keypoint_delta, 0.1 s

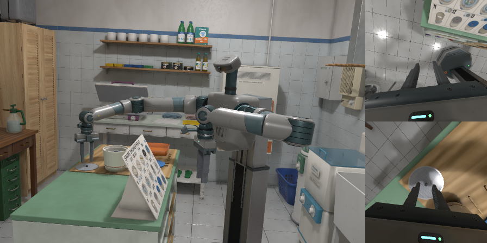R -537 588 1769, 0 100 0, 80 0 60, 40. L 102 446 1194, -1 100 0, -28 0 96, 44. Base. Camera 640, 1 18 98, 100 -5 0

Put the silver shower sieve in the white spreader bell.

R500508500505500503495500496 L500500500 B500500500
